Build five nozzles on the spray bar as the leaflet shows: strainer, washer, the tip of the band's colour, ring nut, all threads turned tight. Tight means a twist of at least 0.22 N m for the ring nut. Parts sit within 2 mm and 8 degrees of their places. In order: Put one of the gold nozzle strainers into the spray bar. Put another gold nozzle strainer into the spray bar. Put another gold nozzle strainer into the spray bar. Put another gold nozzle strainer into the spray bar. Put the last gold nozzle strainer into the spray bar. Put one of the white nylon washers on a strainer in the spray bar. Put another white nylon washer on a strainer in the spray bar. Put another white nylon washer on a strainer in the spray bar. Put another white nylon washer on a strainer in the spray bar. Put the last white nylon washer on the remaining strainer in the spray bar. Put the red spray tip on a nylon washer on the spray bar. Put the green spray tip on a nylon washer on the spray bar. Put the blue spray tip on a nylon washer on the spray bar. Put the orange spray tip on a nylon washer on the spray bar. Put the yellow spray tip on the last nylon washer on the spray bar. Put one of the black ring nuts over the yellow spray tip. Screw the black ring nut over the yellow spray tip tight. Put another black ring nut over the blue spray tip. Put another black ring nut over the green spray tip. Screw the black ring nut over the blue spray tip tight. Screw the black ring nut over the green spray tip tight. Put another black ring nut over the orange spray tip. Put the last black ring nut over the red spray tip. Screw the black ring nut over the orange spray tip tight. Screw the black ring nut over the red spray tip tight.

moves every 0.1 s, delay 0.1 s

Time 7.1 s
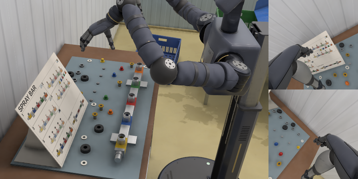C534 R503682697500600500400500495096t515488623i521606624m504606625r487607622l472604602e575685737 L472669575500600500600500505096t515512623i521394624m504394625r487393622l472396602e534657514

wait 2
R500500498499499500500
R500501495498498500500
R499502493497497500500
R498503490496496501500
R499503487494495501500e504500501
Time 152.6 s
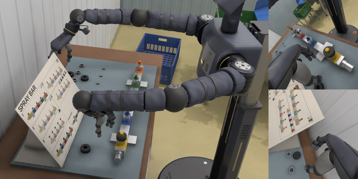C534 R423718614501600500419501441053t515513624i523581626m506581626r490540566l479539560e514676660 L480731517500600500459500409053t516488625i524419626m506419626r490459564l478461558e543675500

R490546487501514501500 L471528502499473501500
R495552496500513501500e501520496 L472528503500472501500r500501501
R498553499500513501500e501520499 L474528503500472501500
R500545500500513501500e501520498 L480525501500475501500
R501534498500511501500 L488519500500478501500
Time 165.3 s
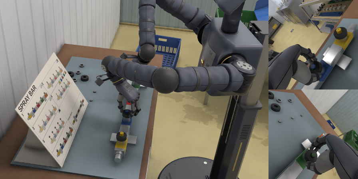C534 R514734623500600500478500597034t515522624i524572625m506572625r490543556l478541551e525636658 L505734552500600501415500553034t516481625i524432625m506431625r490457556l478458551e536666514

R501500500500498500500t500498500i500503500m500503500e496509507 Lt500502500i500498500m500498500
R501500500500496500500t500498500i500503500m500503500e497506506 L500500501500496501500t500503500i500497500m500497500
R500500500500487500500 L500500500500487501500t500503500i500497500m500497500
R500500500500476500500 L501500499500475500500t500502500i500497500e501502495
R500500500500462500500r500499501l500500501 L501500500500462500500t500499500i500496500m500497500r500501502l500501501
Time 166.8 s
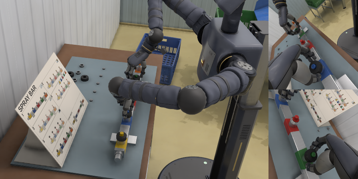C534 R515735623500600501419501442042t515518624i524576626m506575625r490540564l479539559e540650710 L505734553500600499483499401043t515483625i524425625m506425625r490460565l478460557e558665484

R498499500499473500500 L500500500501473500500l501500501e515487491
R498500500500478500500e503486494 L500500500501478500500l501501501
R498499500500480501500e501500500 L500500500500480500500
R499500501500480500500e499513507 L500500501500480500500
R499500501500480500500 L500499501499481500500
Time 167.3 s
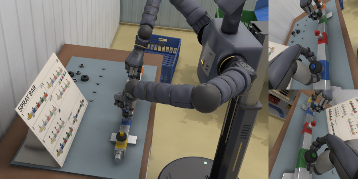C534 R514734623500600501459500409043t515518624i523576626m506575626r490540566l479538559e544644710 L505734553500600500536500407043t515482625i524425625m506425625r490460566l479461559e566658480

R500500500500481500500e498530515 L500500501499482500500
R501500500500482500500 L499500501500482500500
R500501501500482500500e497528508 L500500500500482500500e499468519
R500500500500482500500 L500500499500483500500e499477515
R500500500499483500500e495522502 L500500500500483500500e500489507
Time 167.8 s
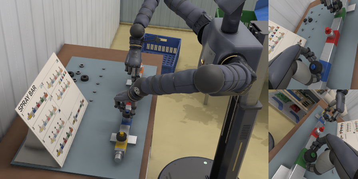C534 R514735623500600501497501400043t515518624i523576626m506575626r490540566l479538559e541660715 L505734553500600500569500427043t515483625i524425625m506425625r490460566l479461559e566641488

R500500499499481500500e493525500 L500500500500480499500e500503498
R500500500500477500500e490522496 L500500500500477499500e500519488
R500500499500475500500 L499500499500475500500e499529484
R500500499500475500500 L498500499500474501500e496530488
R500500499500468500500 L498500499500468501500e490530495
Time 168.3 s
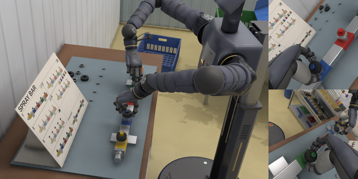C534 R514734623500600500538500407043t515518624i523576626m506575626r490540566l479538559e536669712 L505734553501600500592499461043t515482625i524425625m506425625r490460566l479461559e566650483

R500500500500457500500 L499499499500457500500
R499501500500455500500 L499499499500454500500
R499501500500462500500e478501470 L499500500499461500500
R500500500500472500500 L500501501499471500500
R501499500500482501500 L501500500500481500500
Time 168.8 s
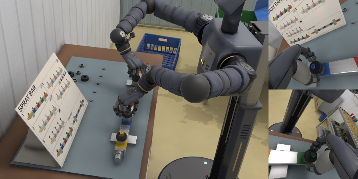C534 R514734623500600499587499451043t515518624i523576626m506575626r490540566l479538559e526671699 L504734552500600500596500527044t514483625i524425625m506425625r490460566l479461559e556655489

R501500500501490501500 L501500500500490500500
R500500500501496500500 Lt501498499
hold
hold
Lt501498500
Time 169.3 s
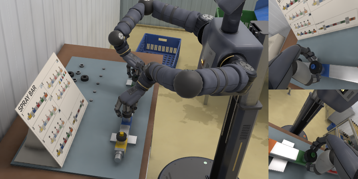C534 R514734623500600500595500468043t515518624i523576626m506575626r490540566l479538559e524671695 L504734552500600500590500544043t515483624i524425625m506425625r490460566l479461559e552655493

R500500500500501500500t500505500i500495500m500495500 Lt501500500i500505500m500505500
R500500500500502500500 L500500500500502500500t500500501
R500500500500502500500t500505500i500494500m500494500 Li500505500m500505500
R500500500500502500500i500497499m500498499 L500500500500502499500i500505500m500505500
Rt501512498i499494499m500494498r500500498l500501498 Li500505500m501500500
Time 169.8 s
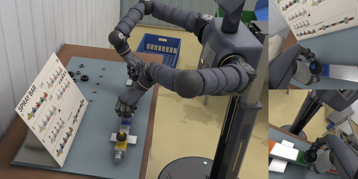C534 R514734623500600500594500466037t515520625i524572626m506572626r490540566l479538559e524671696 L504734552500600500591500542039t515483625i524430625m506429625r490460566l479461559e553655493

R500500500500501500500t502521495i499491498m500491497r500500497l501500497 L500500500500501500500t500495499i500501500m500502499
R500500500500507500500t502522494i499489497m500490496l501501497 L501500500500507500500t501486498i499504499m500505498r500500498l500500499
R500500500500517500500t502523494i499487497m500488496r500500497l501501497 L501500501500517500500t501479496i499508498m500509497r500500497l500500497
R500500500500530500500t502522494r500500497e516496523 L501500501500530500500t501480496l501500497
R500500501500543501500l500500498 L501500501500543500500t501480495i499510497m500511497r500500497e528503472
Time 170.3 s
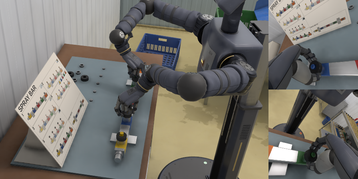C534 R514735623500600500581500442034t514522624i524572625m507572625r490540561l479540555e527671701 L505734552501600500599500517035t515480625i524431625m506430625r490460563l479461557e558656487

R500500501500546501500t503522494r500500497l500500498 L501500501501546500500t501480495i499511497r500500497l501499498
R500500501499541500500 L501500501501541500500t501478494i498512497m499512496l500500498e520495486
R500500501499536500500r500501497l500501498 L501500501500537500500r500500497l500500498
R500500501500533500500e518491515 L501500501500533500500l500500498e507488499
R500500500500529500500e514485510 L501500500500529500500r500499497l500499498
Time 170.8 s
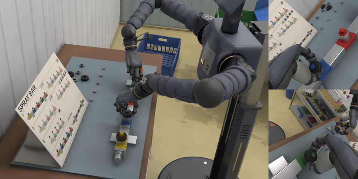C534 R514735623500600500519500402034t514522624i525572625m507572625r491541557l479541552e539667715 L505734553500600500583500444034t515480624i523431625m505431625r490460560l479460554e568653480

R500500500500527500500t504522494r499501499l500501499 L500500500500527500500e502511494
R500500501500526500500 L500500500500526500500e501529489
R500500501500527500500 L500500500500527500500i499511497r500499498l500499499e499536490
R501500500500529500500r500501499e506495504 L501499500500529500500e496538495
R501500500500530500500e503509505 L501499500500531500500e494536499
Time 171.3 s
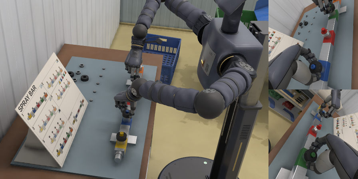C534 R514735623500600500473500404034t515522624i525572625m507571625r490542557l478542551e544661718 L505735553500600500550500413034t516480624i523432625m505431625r490459557l478459552e568662477

R501500500500531499500e500520505 L501500500500532500500r499498499l500499499
R501500500501535499500e494526501 L501500500500535500500
R501500501501540500500 L501499500500539500500
R500500500500545501500 L501499500500544500500
R500500500500549500500 L501500499500549501500
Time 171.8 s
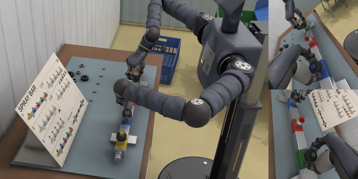C534 R514735623501600500419501441034t515522624i524572625m507571625r490543556l478542551e542670718 L505735553500600500485500401034t516480624i524432625m505431625r490457556l478458551e561675480

R500500500500552500500 L501500499500552501500
R500500500501553500500e458502447 L501500499499553500500e470498538
R501500499501553500500e462496444 L501500499499553500500e473491539
R501500499501553500500e470481442 L500499499499553500500
R501500499502553499500e479465442 L500499499499553501500t499477495m501510497e481493534
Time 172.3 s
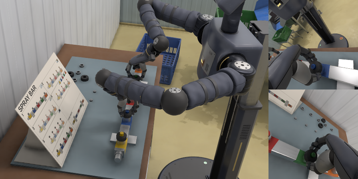C534 R514735623500600499406501534034t514522624i524571625m507571625r490543556l478542551e524670695 L506735552500600501409501458034t516481624i524432625m505431625r490457556l478458551e544677497

R501500499502553499500e489458446 L500500499499552501500e484482530
R501499499501548500500e497461455 L500499499499547501500e489473526
R501499500501539499500t505523494m499489497e501468466 L500499499498539501500
R501500499501529499500e510455462 L500499500499529501500
R500500499500519499500e518447458 L500499500499519500500
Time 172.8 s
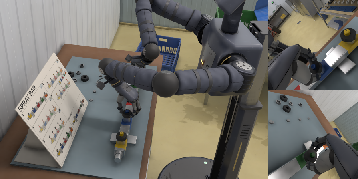C534 R515735623500600500468500595034t515522624i524571625m506571625r490543556l478542551e521645665 L505735552501600501411500545034t515480624i524432625m507431625r490457556l478458551e537668512

R500499499500511500500e516463470 L500499499499511501500
R500499500500505500500
R500499500500502499500
hold
hold
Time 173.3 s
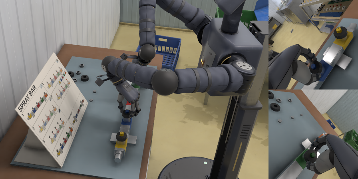C534 R514735623500600500478500598034t515522624i524571625m506571625r490543556l478542551e525636658 L505735552500600500415500553034t515481624i524432625m507431625r490457556l478458551e536668513

hold
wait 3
R500500500500499500500t502513498i499493499m500494499 L500499500500499500500t500487498i499506499m500506499
R500500500500497500500t500501500i500499500m500499500e498503504 L500499500500498500500t500499500i500501500m500501500
Rt500499500i500501500m500501500e497506506 L500499500500498500500t500501500i500499500m500499500
R500500500500497500500t500498500i500502500m500502500 L500499501500497500500t500502500i500497500m500497500
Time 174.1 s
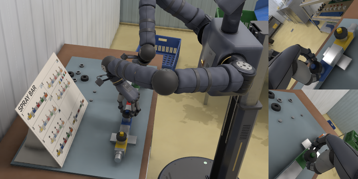C534 R515735623500600500476500597036t515521625i524572626m506571626r490543556l478542551e525637659 L505735552500600500414500552036t514482625i524431626m507430626r490457556l478458551e536668513

R500500500500488500500t500497500i500503500m500504500e500502506 L500499501500488500500t500503500i500496500m500497500
R500500500500477500500i500503500 L501500500500477500500t500503500m500497500e502500495
R500500501500464500500r500500501 L501500500500464500500t500501500i500497500m500497500
R501500501500453500500r500498503l501498503e502504530 L501500501500453501500t501499500i500497500r500501502l500501501
R501500500500448500500t500501500r500498506l501498506e501517547 L501500501500448501500t501498500r500502506l501502505
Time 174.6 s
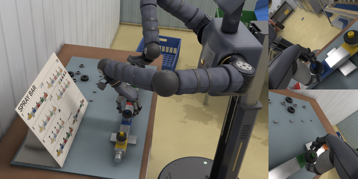C534 R514735623500600500444500583043t515517625i524576626m506576626r490543556l478542551e525637663 L505734552500600500402500519044t514485625i524427626m507426626r490457556l478458551e537669511

R500500500500448500500r500499504e507516552 L500500501501448500500t501498500r500501505l501502507e515502467
R500500501499448500500l500500502e514519560 L500500501501448500500t500498500r501502504
R500499500499448500500r500500502l500500502e520526568 L500500501500448500500r501502504
R500499501500448501500 L501499501500448500500r500501503l500500502
R500500501500448501500r500500502l500499502 L500499501501448501500e531495464
